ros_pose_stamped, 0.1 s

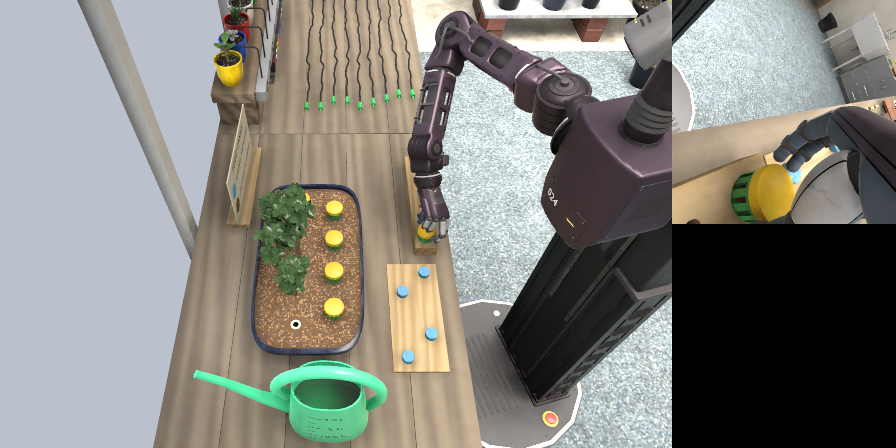R 270 -192 68, 25 7 -97, -26 97 0, 48, tips 13 9 105, 20 69 106, 5 70 105, -8 34 55, -18 33 50. Base. Camera 670 446 1060, -15 -58 -80, -97 26 -1
pose: {position: {x: 0.2705, y: -0.1924, z: 0.0683}, orientation: {x: -0.130, y: 0.983, z: 0.019, w: 0.130}}
gripper: {position: 0.0483}
thumb: {thumb_x: 0.0127, thumb_y: 0.0086, thumb_z: 0.1045}
index: {index_x: 0.0202, index_y: 0.0692, index_z: 0.1057}
middle: {middle_x: 0.0052, middle_y: 0.0698, middle_z: 0.1052}
ring: {ring_x: -0.0083, ring_y: 0.0336, ring_z: 0.0552}
little: {little_x: -0.0179, little_y: 0.0328, little_z: 0.0501}
base: {forward: 0.0000, left: 0.0000, turn_left: 0.000}

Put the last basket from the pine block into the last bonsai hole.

pose: {position: {x: 0.2707, y: -0.1925, z: 0.0684}, orientation: {x: -0.131, y: 0.983, z: 0.019, w: 0.130}}
gripper: {position: 0.0398}
thumb: {thumb_x: 0.0127, thumb_y: 0.0136, thumb_z: 0.1045}
index: {index_x: 0.0202, index_y: 0.0652, index_z: 0.1057}
middle: {middle_x: 0.0052, middle_y: 0.0648, middle_z: 0.1052}
ring: {ring_x: -0.0083, ring_y: 0.0336, ring_z: 0.0553}
little: {little_x: -0.0177, little_y: 0.0328, little_z: 0.0501}
base: {forward: 0.0001, left: 0.0000, turn_left: 0.000}
